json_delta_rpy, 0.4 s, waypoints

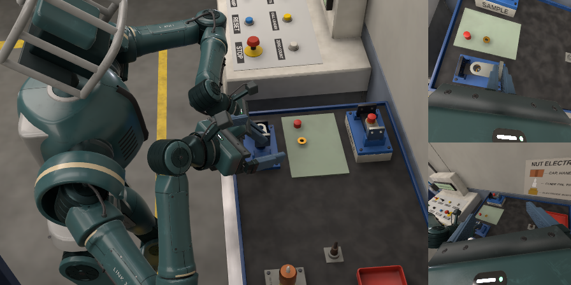R 411 -175 353, 79 46 -40, 50 -87 -1, 110. L 440 46 106, 63 0 -77, 0 -100 0, 7. Base. Camera 334 -886 1173, -1 66 -75, 100 -6 -7

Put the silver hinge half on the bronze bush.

{"right": {"position": {"x": -0.2, "y": 0.0, "z": 0.0}}, "left": {"position": {"x": -0.2, "y": -0.7, "z": -7.4}, "rotation": {"roll": 0.3, "pitch": 0.5, "yaw": -0.5}, "grip": 0.00}}
